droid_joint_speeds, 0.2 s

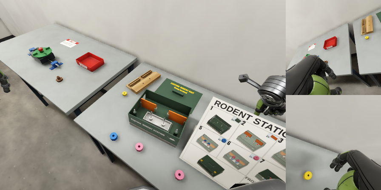R joints 81 95 -100 114 46 -84 98, 315 -565 131, -14 -4 -99, 29 -96 0, 48, tips 15 16 124, 23 79 125, 6 78 125, -10 40 67, -21 39 60. L joints 112 82 -92 117 91 -70 17, 433 329 334, 0 1 -100, -94 34 0, 11, tips 15 -29 124, 15 -65 126, 6 -44 74, -10 -40 66, -21 -39 59. Torso joints 463. Base. Camera 97 -17 629, 64 -13 -76, -20 -98 0

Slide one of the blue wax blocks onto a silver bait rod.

[-0.13, -1.11, 0.02, -0.67, 0.48, -0.74, 1.12, 0.51, 0.000, 0.000, 0.000, 0.000, 0.000, 0.000, 0.000, 0.000, 0.000, 0.000, 0.000, 0.000, 0.000, 0.000, 0.000, 0.00, 0.00, 0.00, 0.00, 0.00, 0.00, 0.00, 0.89, 0.000, 0.000, 0.000, 0.000, 0.000, 0.000, 0.000, 0.000, 0.000, 0.000, 0.000, 0.000, 0.000, 0.000, 0.000, 0.000, 0.000, 0.000, 0.00]
